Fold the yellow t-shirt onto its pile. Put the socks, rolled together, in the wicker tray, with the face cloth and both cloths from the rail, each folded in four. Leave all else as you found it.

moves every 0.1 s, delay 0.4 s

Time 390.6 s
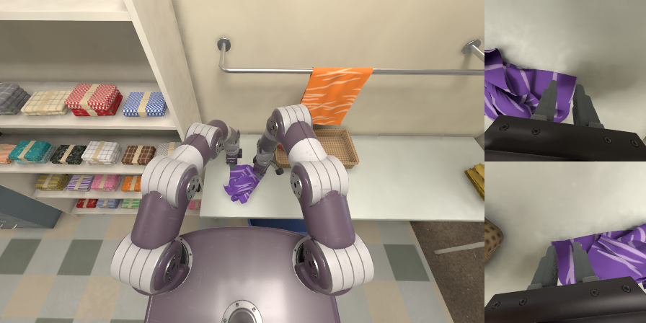C557 R524712365498600500443499418027e532592335 L489713378500600500501500600028e476605331 E500557

R500511502500501499500 L497510497
R500511501 L498510498
R500509500501500499500 L499508498
R500507499 L499506498
R500505499 L499505499
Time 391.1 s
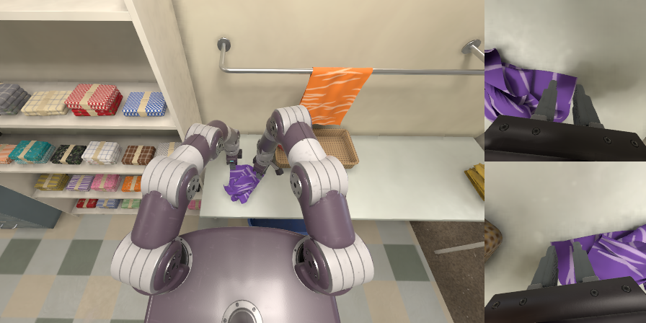C557 R524714365498600500443499418027e532593335 L489714378500600500501500600028e476606332 E500557

R500504499 L500504499
L500502499
R500501499500500500497
L500500499500500500497
R499500498500500500497 L500500498
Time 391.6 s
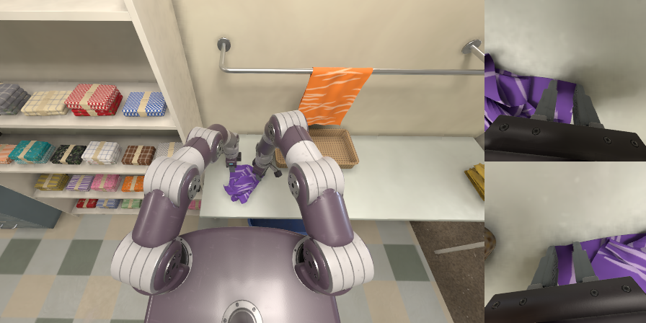C557 R524719366499600500443500418027e531598336 L488719377500600500501500600028e475610332 E500557

R498500497 L500499496500500500497
R498500496500500500497 L500499495
R498500495 L500500496500500500497
R498500495499500500497 L500500496
R498500496 L500500496500500500497
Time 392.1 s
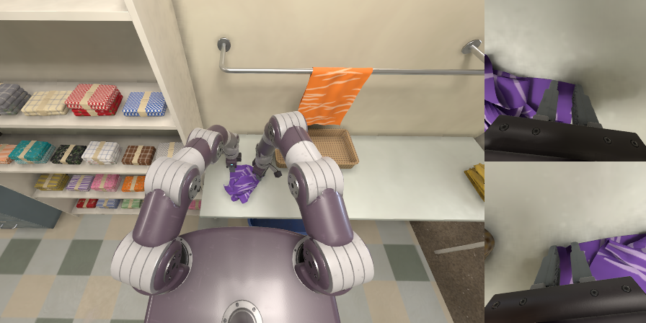C557 R524720366499600501443500418022e531599336 L488720377500600500501500600025e475611332 E500557

R498500496500500500497 L500500496
L499500496500500500497
R499500497500500500497 L499499496
L500499497500500500497
R499500498500500500497
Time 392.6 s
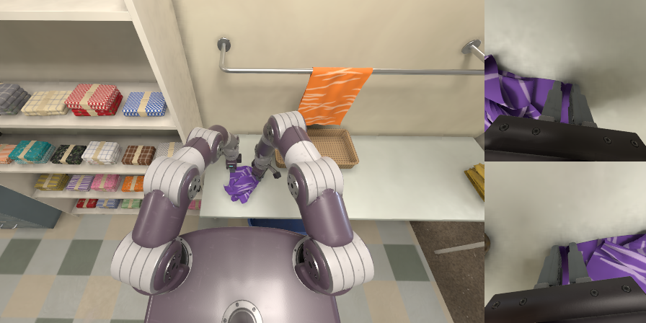C557 R523719365499600500442500418016e530598336 L488720375500600500501500600016e476609331 E500557

L500499500500500500497
R500498499500500500497 L500497500
R500495499 L500495499500500500497
R500493499 L500493499
R499490499 L500490499
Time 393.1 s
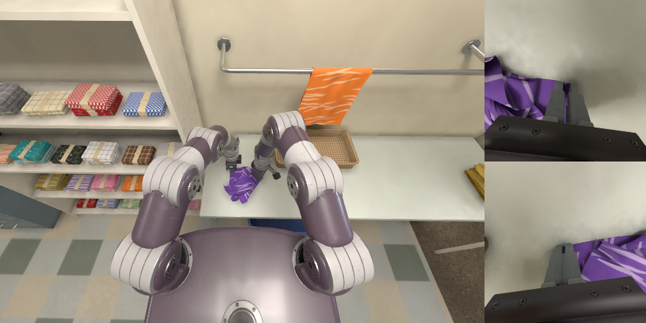C557 R523719364500600500442500418003e530598336 L488720374500600500501500600010e476609331 E500557

R500487499 L500486499
R500486499500500500507 L500486499
R500491499 L500491499500500500507
hold
hold
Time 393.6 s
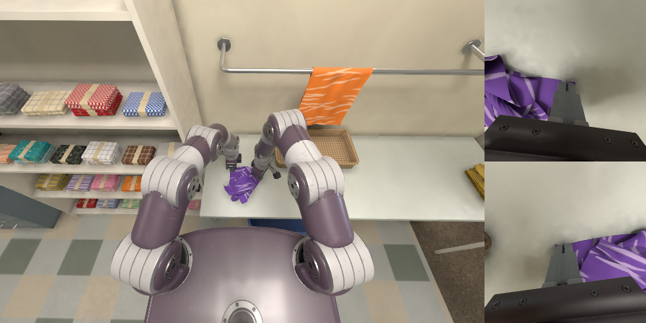C557 R523717363499600500442500418002e530596335 L488717374500600500501500600002e476606331 E500557

hold
hold
hold
R501492497501494500500 L498492495501501500500
R503485495502489499500 L496485491502503500500
